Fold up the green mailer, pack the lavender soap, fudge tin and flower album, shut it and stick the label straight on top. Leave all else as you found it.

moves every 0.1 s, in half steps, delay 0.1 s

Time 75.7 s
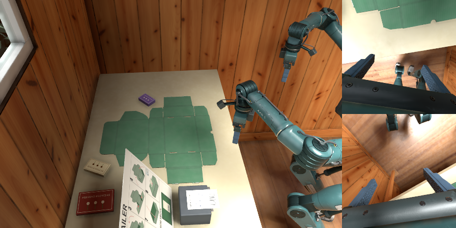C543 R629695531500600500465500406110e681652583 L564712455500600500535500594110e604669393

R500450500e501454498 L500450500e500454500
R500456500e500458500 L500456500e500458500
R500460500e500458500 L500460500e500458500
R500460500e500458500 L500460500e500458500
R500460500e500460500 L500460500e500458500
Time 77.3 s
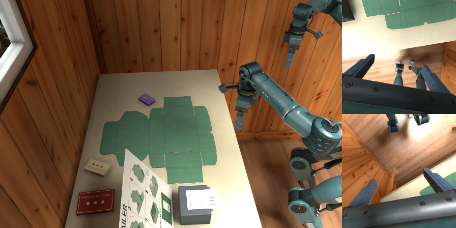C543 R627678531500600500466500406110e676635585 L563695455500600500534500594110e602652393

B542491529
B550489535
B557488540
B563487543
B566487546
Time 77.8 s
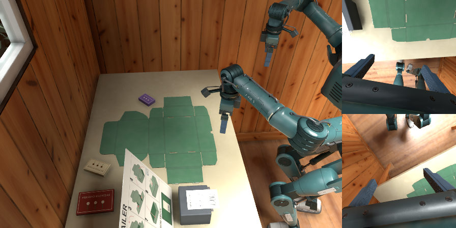C543 R597678534500600500478500403110e637635594 L543695450500600500522500597110e589652394

B568486548
B567487547
B566487546
B562488544
B557488540
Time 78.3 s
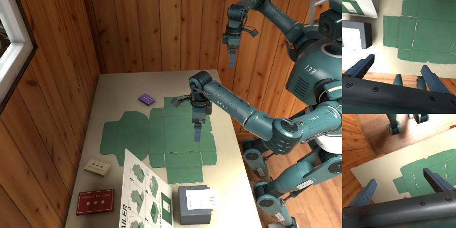C543 R555678531500600500495500400110e584635597 L516696440500600500505500600110e572652392

B550489535
B542491529
B532493523
B522495515
B511497508
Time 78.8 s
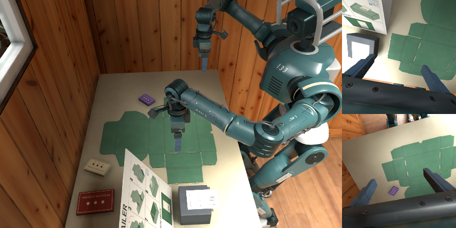C543 R529679526500600500506500400110e554635595 L500696430501600500494500600110e562652390

hold
hold
hold
hold
R498502499500500500490 L500502500500500500460
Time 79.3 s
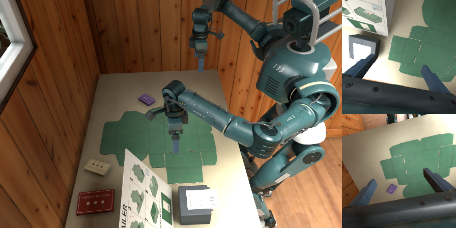C543 R528678526500600500507500400110e553635595 L499696430500600500493500600110e561652390

R496514495 L506508501500500500460
R492532489 L514516503500500500460
R481560479 L525534504500500500460
R474586471 L537550507500500500460
R468606466502500501500 L549564509500500500460
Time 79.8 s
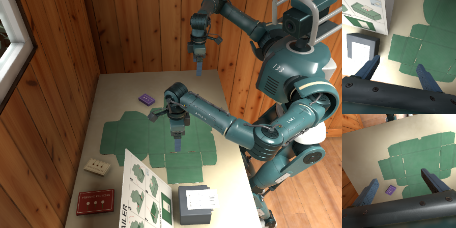C543 R525685523500600500507500400100e551638593 L502699430500600500494500600082e563653388

R465616462502500501500e465540462 L557576511500502500460
R465620459 L562580511500502500460
R465620459 L564582510500500500460
R464620461500502500500 L563580512500500500460e528524476
R464618461 L563582512501502498463
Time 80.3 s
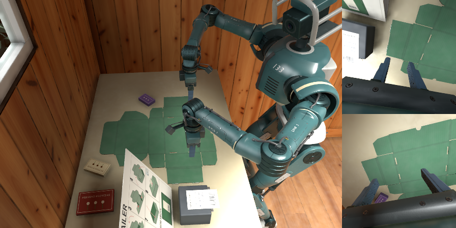C543 R517715514500600501507501400100e541650583 L517719433500600499494501600037e570662380

R467612463502500501500 L562582511
R472602468 L562582511
R481588479e489542465 L557576511
R491572491 L549570509
R496554498 L534564508
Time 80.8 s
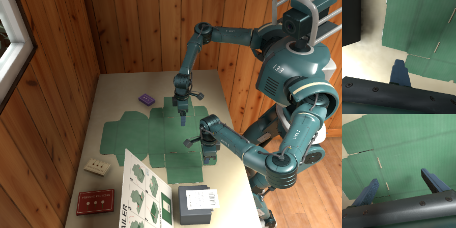C543 R509743505501600503507503400100e536665570 L533740436500600500495500600000e575669376

R500540500 L517554506
R498520499 L506540505
R500506500 L501526503
L499514502
L500504500
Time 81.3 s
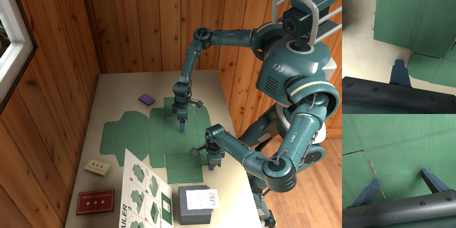C543 R509752505500600502507502400100e535670569 L538753437501600500495500600000e575675377

hold
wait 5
L501498512
L499494524
L498492521
L500492509
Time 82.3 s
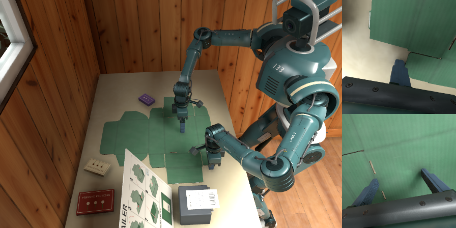C543 R509752505500600502507502400100e535670569 L538752440501600500495500600000e573675378

L501488503
L499480502
L499466506
L499456515
L500446531
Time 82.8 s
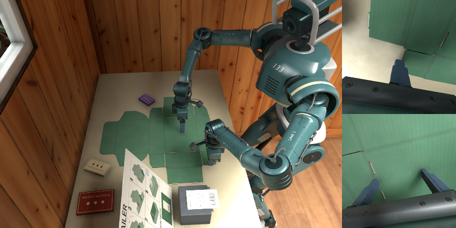C543 R509752505500600502507502400100e535670569 L538748441500600500495500600000e573673378

L499446551e465478525
L497462577e442480547
L494484596
L493516597
L496544588
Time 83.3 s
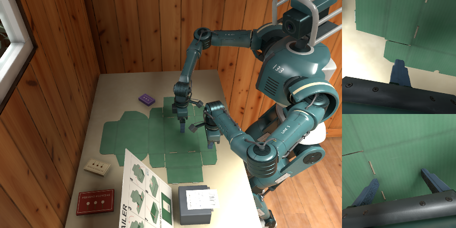C543 R509752505500600502507502400100e535670569 L537737457500600499495501600000e561669388

L496568570502500501500
L498574548
L499552524
L499516506
L497486496
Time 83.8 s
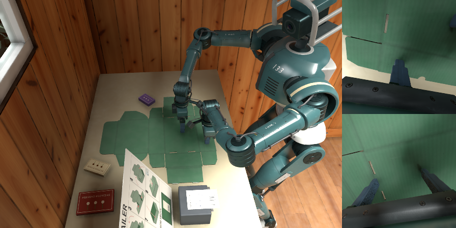C543 R509752505500600502507502400100e535670569 L537752473500600500495500600000e552679402

L497466489
L490446479
L478432468e512454472
L449436451
L421454435
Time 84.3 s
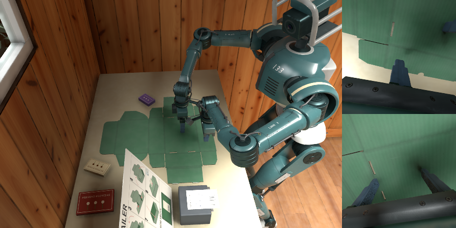C543 R509751505500600502507502400100e535670569 L533739468500600500495500600000e555670396

L401482425
L391504424
L388522425
L387530427e485510521
L386536428e479512532
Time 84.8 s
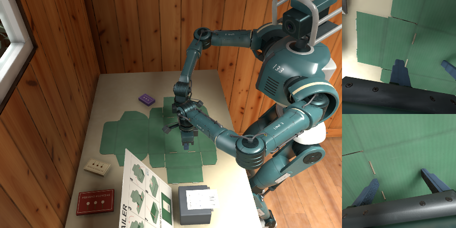C543 R509752505500600502507502400100e535670569 L509737451501600500495500600000e556671394

L389536432
L409544445
L432548461
L462548483
L484542496
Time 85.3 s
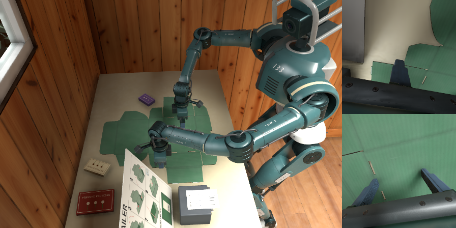C543 R509752505500600502507502400100e535670569 L483749435501600500495500600000e550677407

L496526503
hold
hold
hold
R493500483500504500500 L498502499
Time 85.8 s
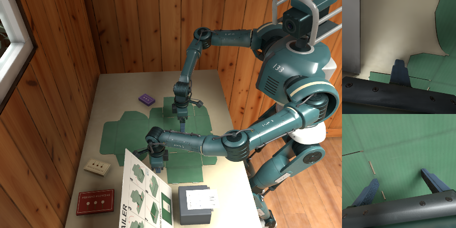C543 R509752505500600502507502400100e535670569 L482753435500600500495500600000e549679408

R487502469500506500500 L496504500500502500500
R489516474 L497508501
R496526491 L499510502
R499524502 L499512502
hold
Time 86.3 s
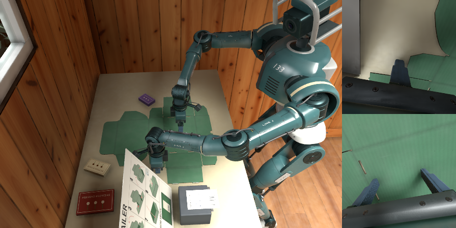C543 R507753501500600501504501400099e535672565 L481753435500600500496500600000e549680409

hold
L500508513
R499522502 L497504523
L498502526
L498498513
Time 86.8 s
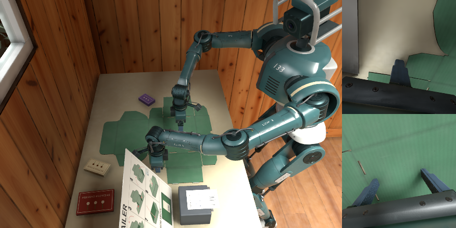C543 R507753501500600500504500400099e535672565 L481753438500600499496501600000e548680411

L497490505
L497480505
L498466513
L496456521e499470497
L496446538
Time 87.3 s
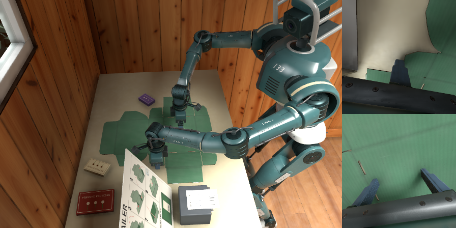C543 R507753501500600500504500400099e535672565 L481749438500600499496501600000e548678410

L495446558
L494462587
L493490606
L494526605
L494548591
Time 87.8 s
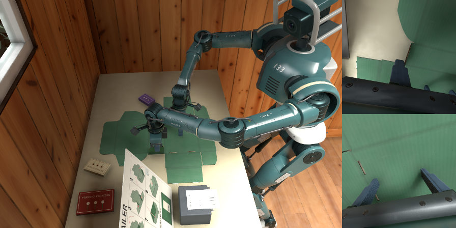C543 R507753500500600500504500400099e535672565 L481738457500600499496501600000e544674422

L494570569
L494578546e498536557
L497554523
L498518508
L501502503
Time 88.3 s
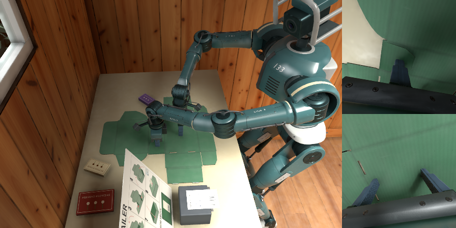C543 R507753500500600500504500400099e535672565 L480751470500600499496501600000e543680433

L504484497
L512454486
L522432471
L550438456e517456405
L575456446
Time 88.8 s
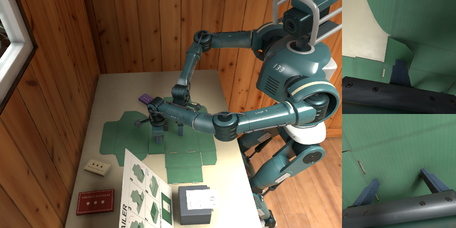C543 R507753500500600500504500400099e535672565 L484741466499600500496500600000e544673419

L597480437
L610502435
L618522437
L620534438e571502406
L620540440
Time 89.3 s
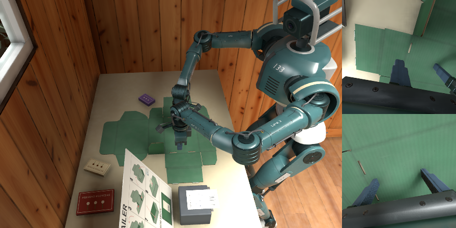C543 R507753500500600500504500400099e535672565 L511739450499600500496500600000e559671390

L618538441
L602544449
L577548463
L544548480
L517544493
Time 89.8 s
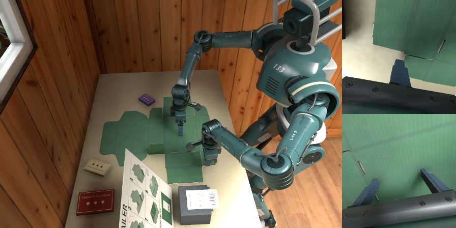C543 R507753500500600500504500400099e535672565 L537749438500600500496500600000e575674376

L500530500
hold
L497512501500498500500
hold
hold
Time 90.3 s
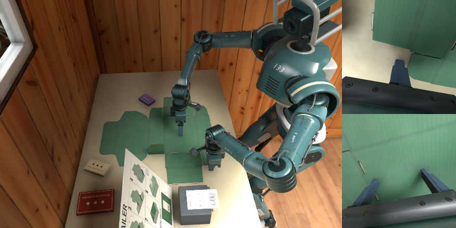C543 R507753500500600500504500400099e535672565 L538753438500600499495501600000e575675377

L495508513e487496509
L496504525e479496514
L495502527e482500513
L498498513e493500505
L497490505e500498500
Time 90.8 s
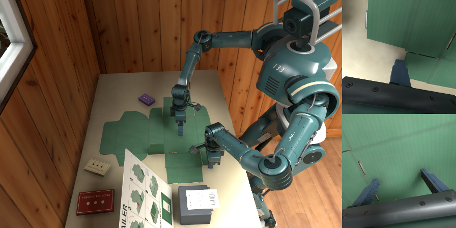C543 R507753500500600500504500400099e535672565 L538753441500600499495501600000e572675379

L496480507
L498468513
L496456521
L497446537
L496444556
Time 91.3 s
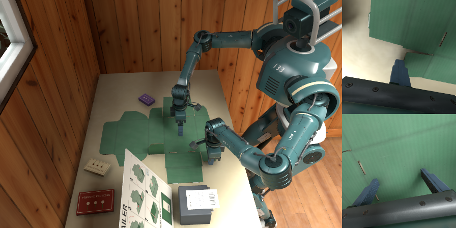C543 R507753500500600500505500400099e535672565 L538745443500600499495501600000e571672379

L493460584
L491488605e428500571
L492526608e428516580
L494548591e443530576
L494570569e460542565
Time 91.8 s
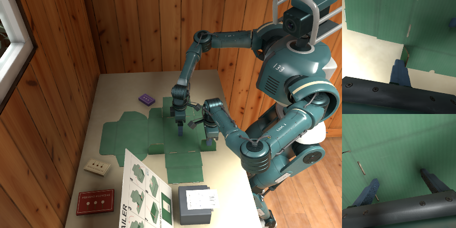C543 R507753500500600500505500400099e535672565 L537740463500600499495501600000e558671392

L493576548e475542548
L496552525
R503520504
R503512504 L497510505
R505498507505500498460 L497500501
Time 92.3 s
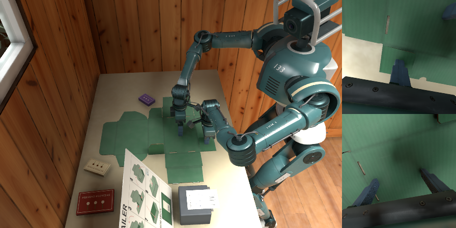C543 R507753500499600500504500400099e535672565 L536751473499600499495501600000e552678402

R511474514504500500460 L495482497
R517450524503500499460 L492462489502500501540
R530456551500500500460 L483446485500500500540
R543482578500500500460 L472450485500500500540
R551500593500500500460e529480593 L446462492500500500540
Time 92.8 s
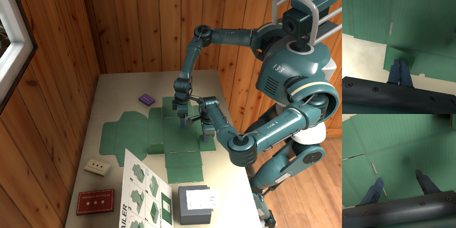C543 R512745508500600501504501400067e537666577 L534743471500600500495500600013e553673400

R553506594500500500460 L427476498500500500540
R553508594500500500460 L417498514498500499540
R553510594500500500460 L418518528498500499540
R549510593500500500464 L428528535497500501540
R547512585 L443534532496500503533
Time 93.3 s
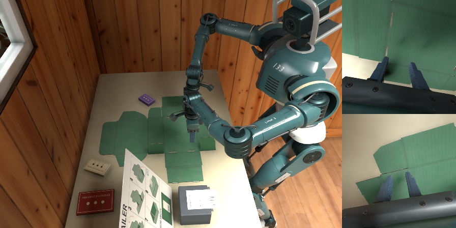C543 R526746533499600500504500400022e550664601 L515741474501600499495501600058e547673411

R536524561499500497500 L463542524
R523536534 L480546512
R511538514 L492548503e499520511
R503530504e494510495 L500546500e497514510
R500516500 L500536500e499512506
